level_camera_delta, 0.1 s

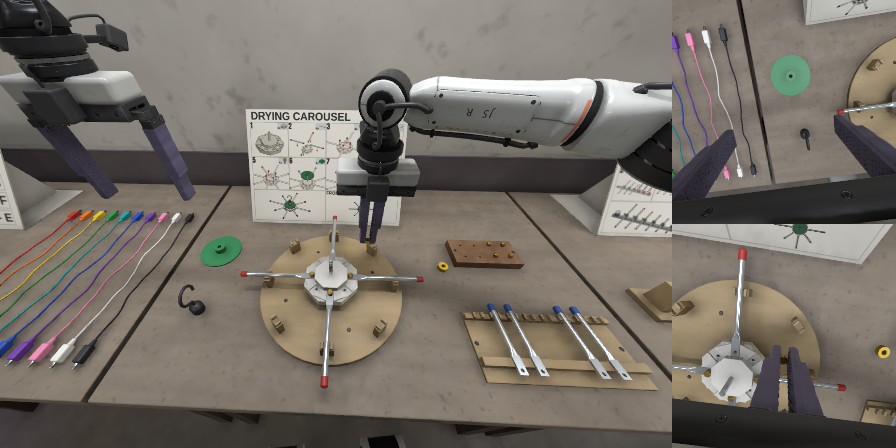R 67 341 327, 0 100 0, 100 0 -4, 9. L -321 217 316, 0 100 0, 100 0 -4, 128. Base. Camera 1225, 0 68 73, 100 0 0

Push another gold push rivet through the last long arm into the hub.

R462501495500500501491 L500500500
